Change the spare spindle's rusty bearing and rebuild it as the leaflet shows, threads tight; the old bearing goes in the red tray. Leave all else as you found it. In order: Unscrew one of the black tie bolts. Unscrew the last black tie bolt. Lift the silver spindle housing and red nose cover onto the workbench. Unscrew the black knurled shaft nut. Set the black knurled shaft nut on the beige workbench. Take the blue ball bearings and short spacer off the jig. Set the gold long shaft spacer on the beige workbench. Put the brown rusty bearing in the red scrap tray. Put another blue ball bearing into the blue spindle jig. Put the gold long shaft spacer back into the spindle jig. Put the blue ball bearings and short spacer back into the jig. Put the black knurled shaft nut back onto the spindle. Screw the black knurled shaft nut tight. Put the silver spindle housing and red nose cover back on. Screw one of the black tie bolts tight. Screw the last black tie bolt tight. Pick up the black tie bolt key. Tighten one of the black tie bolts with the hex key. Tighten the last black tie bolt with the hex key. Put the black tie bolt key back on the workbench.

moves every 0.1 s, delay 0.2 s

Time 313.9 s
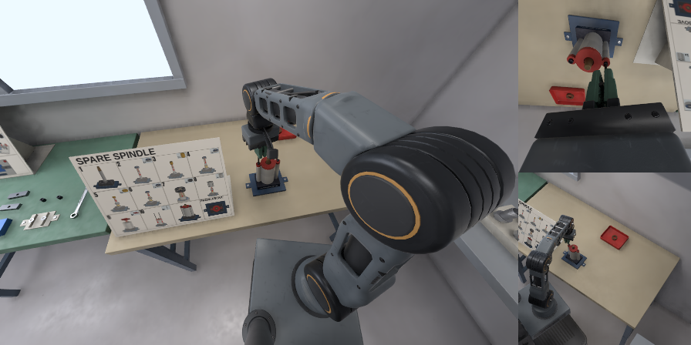C554 R503605348500600500410500456005e538535274 E505554

R499501500500508500500
R499501500500508500500
R499501500500508500500
R499501500500508500500
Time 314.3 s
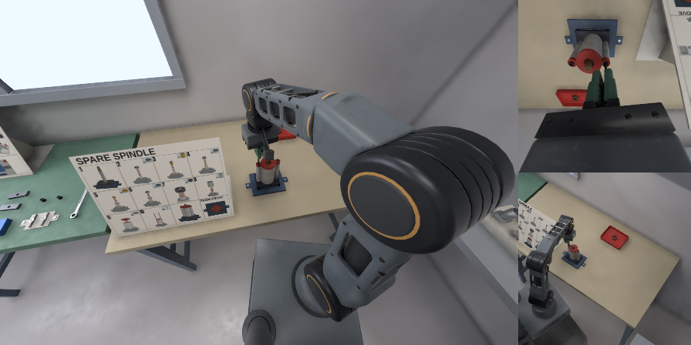C554 R502605348500600499407500464005e538535274 E505554

R499501500500508500500
R499501500500508500500
R499501500500508500500
R499501500500509500500
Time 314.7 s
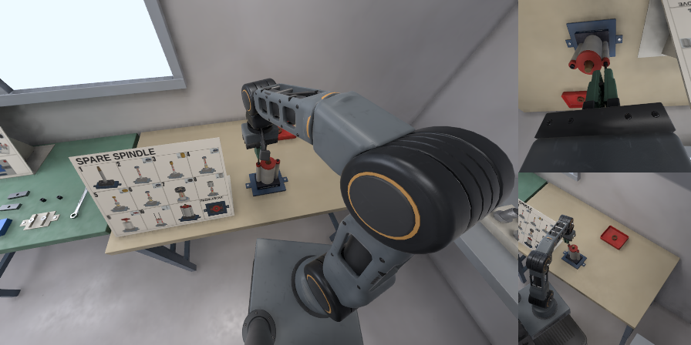C554 R502605348500600499404499472005e538535274 E505554

R499501500500509500500
R499501500500508500500
R499501500500508500500
R499501500500509500500
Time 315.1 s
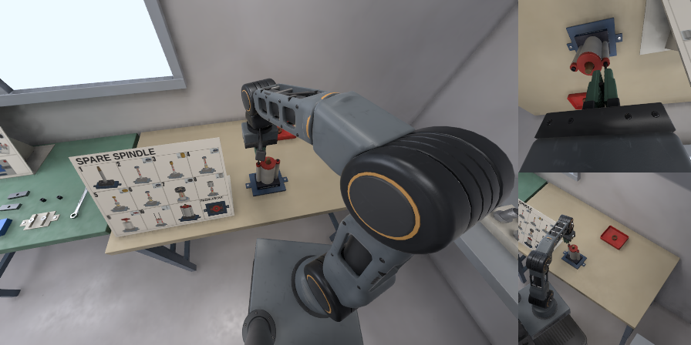C554 R502605348499600499402499481005e538535274 E505554

R499501500500509499500
R499501500500509499500
R499501500500508500500
R499501500500508500500
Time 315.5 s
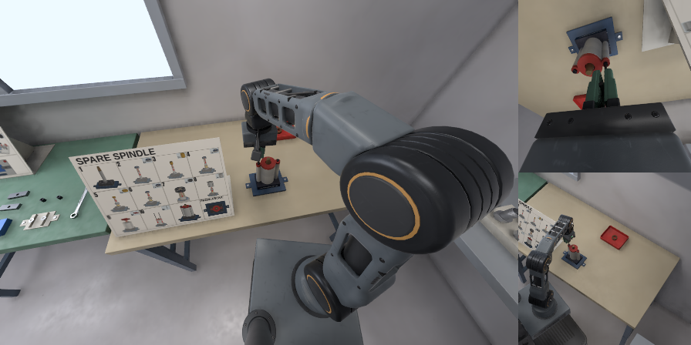C554 R502605348500600500400499490005e538535274 E505554

R499501500500509500500
R499501500500509499500
R500500500500499500500
hold
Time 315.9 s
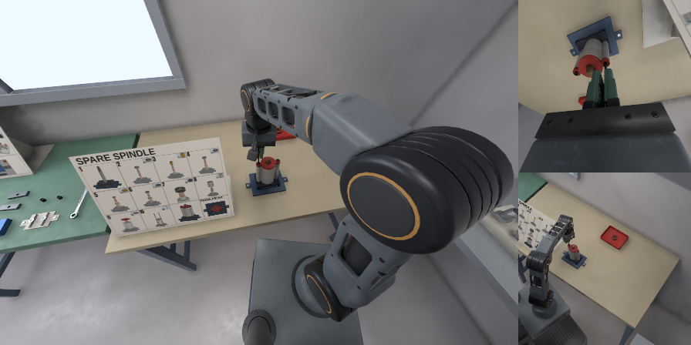C554 R501605348499600500400499497005e538535274 E505554

hold
hold
hold
R500500500500496500500
R501500500500492499524
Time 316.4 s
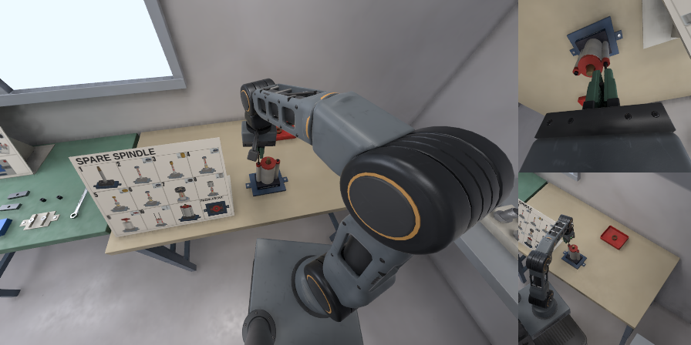C554 R501604348499600500400499497005e538535274 E505554

R501500500500493500500
hold
R500500500500500500500
hold
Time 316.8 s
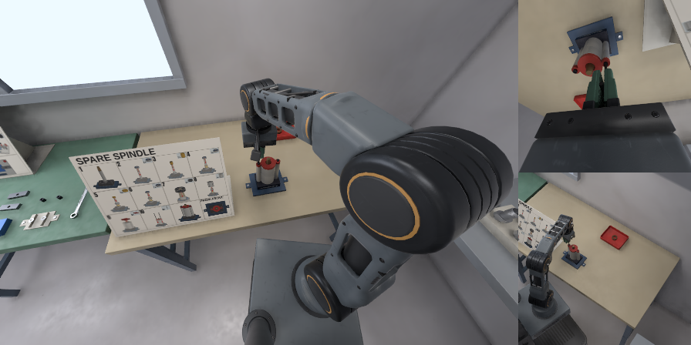C554 R502605348500600500401500489005e538535274 E505554

hold
hold
hold
R500499499501500501500
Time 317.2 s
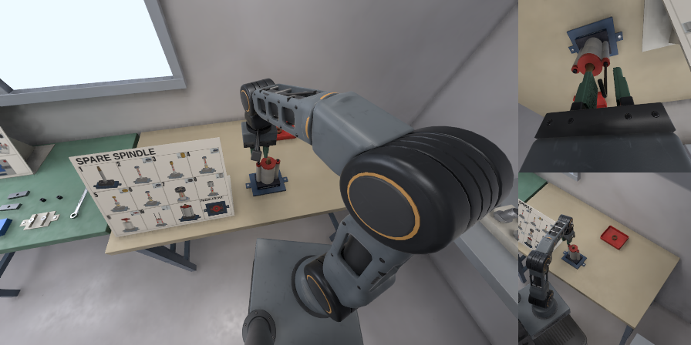C554 R502605348500600500401500489029e538535274 E505554

R500496494503499509500
R500492489504499517500
R501490487503499524500
R500491488502499528500
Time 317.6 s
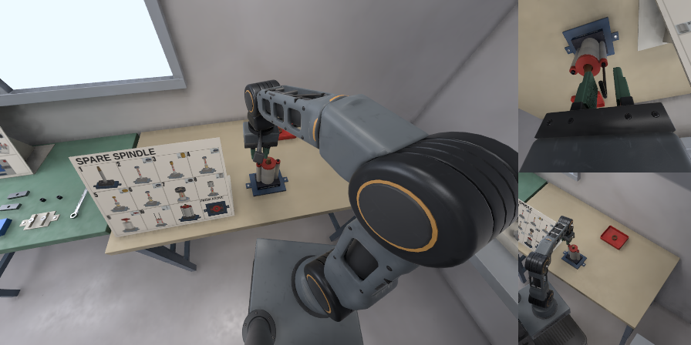C554 R502603346491600502401491488029e540534272 E505554

R500494491499498532500
R500496493497497533500
R499497497496497534500
R499497497496496534500
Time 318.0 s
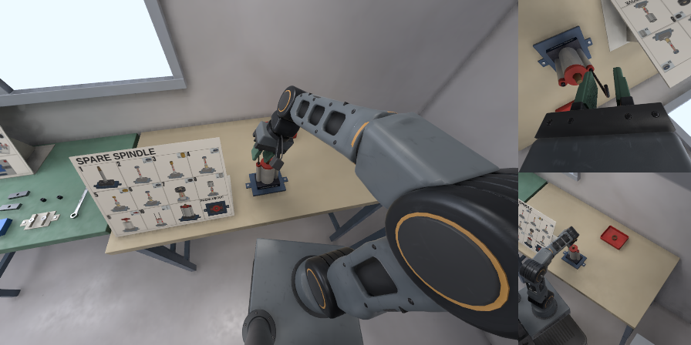C554 R502600341451587503414451485029e545533261 E505554

R498498499496496534500
R498499500496497534500
R499498500496497535500
R500497500496497534500
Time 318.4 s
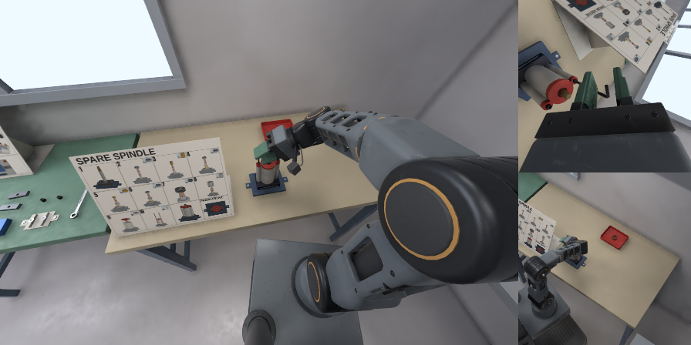C554 R501599340415552495449415486029e545533266 E505554

R501498500496497530500
R501499500497497524500
R501500500498498514500
hold
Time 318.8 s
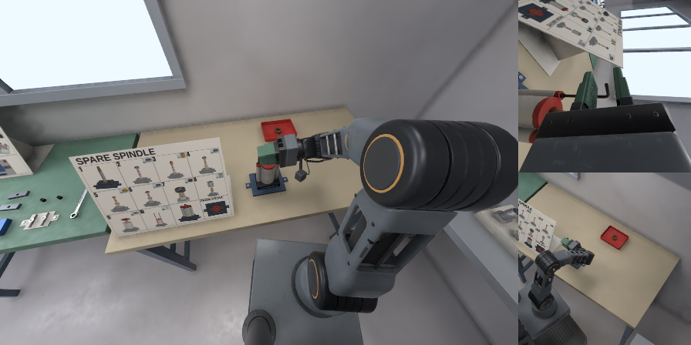C554 R501598340401513490488401489029e547536282 E505554

R499500499500500501500
hold
R500500500
hold
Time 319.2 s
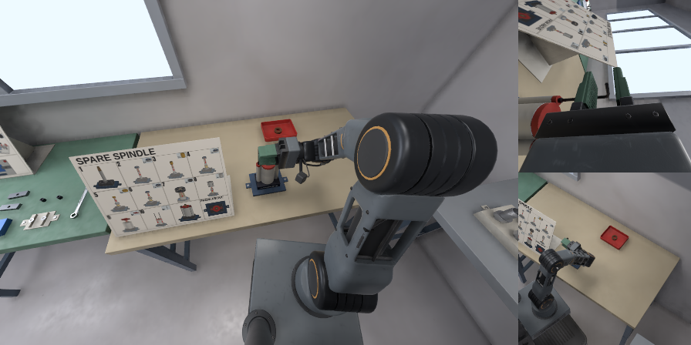C554 R501598340401500489502401490029e547538287 E505554

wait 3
R499499503498500500500
R499499505497500499500
R499499506497500499500
R500498506497500499500
R500498504498500500500
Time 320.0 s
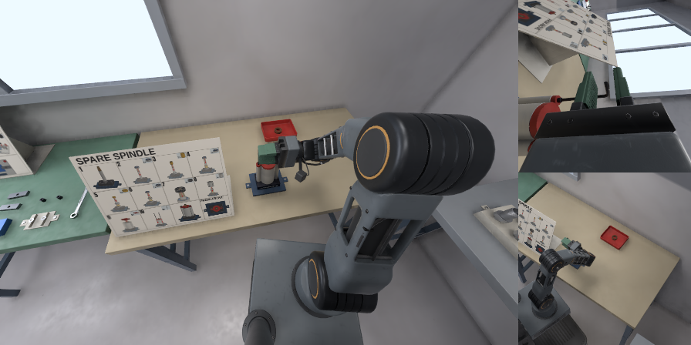C554 R501598341401500489501400492029e547538288 E505554

hold
R500500500
R500500500500500500472
hold
R500500500
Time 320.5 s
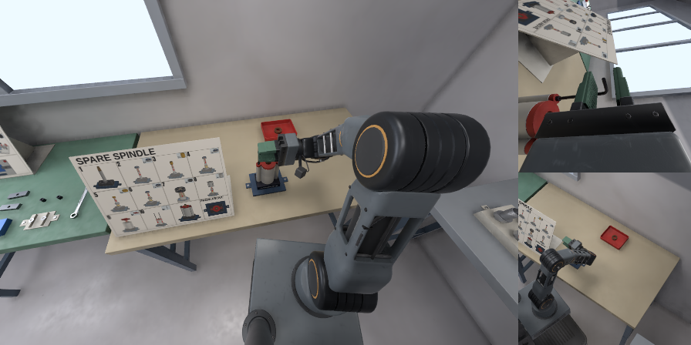C554 R501597343401500489500400495029e547538288 E505554

hold
hold
hold
hold
